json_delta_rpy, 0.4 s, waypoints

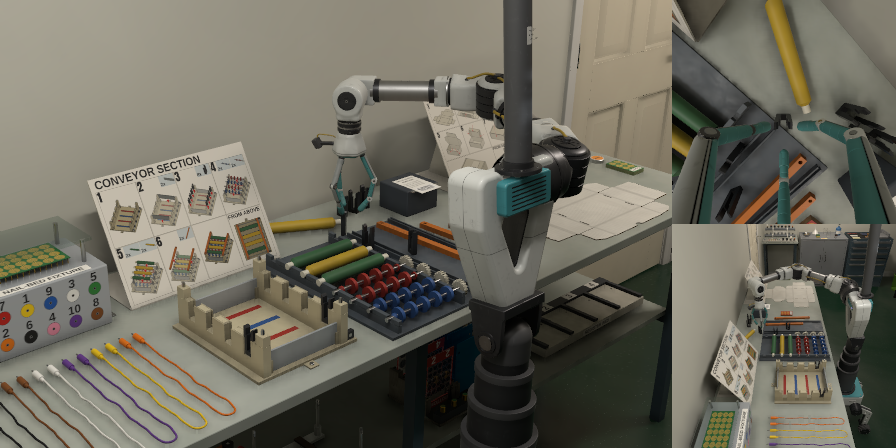R 655 -160 79, 0 0 -100, 23 -97 0, 47, tips 0 -29 199, 26 15 199, -26 15 200. Base. Camera -1076 1432 1033, 69 -61 -39, -67 -75 1

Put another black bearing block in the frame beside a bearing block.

{"arm": {"position": {"x": -0.1, "y": 0.3, "z": -18.6}, "rotation": {"roll": -0.2, "pitch": 0.0, "yaw": -0.5}, "thumb": {"thumb_x": 0.0, "thumb_y": -0.1, "thumb_z": 0.0}, "index": {"index_x": 0.1, "index_y": 0.0, "index_z": -0.1}, "middle": {"middle_x": -0.1, "middle_y": 0.4, "middle_z": -0.1}}, "base": {"forward": -0.1, "left": -0.1, "turn_left": 0.0}}
